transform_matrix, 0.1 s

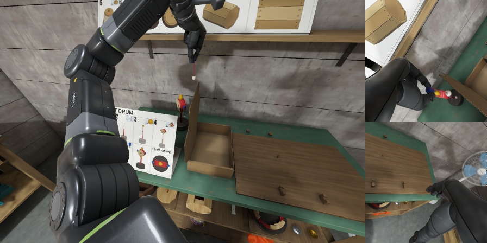R 419 -196 277, 0 0 -100, 100 0 0, 96, tips 15 -12 123, 21 106 124, 4 106 125, -13 107 122, -28 104 102. L 434 424 480, 3 18 -98, -97 -23 -7, 3, tips 16 -33 124, 17 -57 126, 7 -45 63, -10 -43 56, -22 -42 51. Base. Head 48 38. Camera 61 65 598, 51 58 -63, 74 -67 -2
right matrix: 0.000 1.000 -0.002 0.419 1.000 0.000 -0.001 -0.196 -0.001 -0.002 -1.000 0.277; gripper: 0.096; thumb: 0.015 -0.012 0.123; index: 0.021 0.106 0.124; middle: 0.004 0.106 0.125; ring: -0.013 0.107 0.122; little: -0.028 0.104 0.102
left matrix: 0.234 -0.972 0.029 0.434 -0.957 -0.225 0.183 0.424 -0.172 -0.071 -0.983 0.480; gripper: 0.003; thumb: 0.016 -0.033 0.124; index: 0.017 -0.057 0.126; middle: 0.007 -0.045 0.063; ring: -0.010 -0.043 0.056; little: -0.022 -0.042 0.051
base: 0.000 0.000 0.000
head: 0.837 0.663

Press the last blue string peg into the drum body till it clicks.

right matrix: 0.000 1.000 -0.004 0.421 1.000 0.000 0.002 -0.199 0.002 -0.004 -1.000 0.276
left matrix: 0.234 -0.972 0.028 0.436 -0.956 -0.225 0.186 0.420 -0.175 -0.070 -0.982 0.480; gripper: 0.000; thumb: 0.018 -0.046 0.120; index: 0.018 -0.044 0.121; ring: -0.011 -0.043 0.056
base: -0.005 0.008 -0.005
head: 0.836 0.663
